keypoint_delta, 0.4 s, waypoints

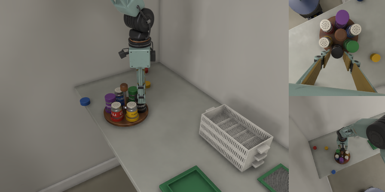R -27 590 868, 0 100 0, 2 0 100, 57. Camera 694, -2 57 82, 100 3 0

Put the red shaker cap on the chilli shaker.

R499449521514499492491500510
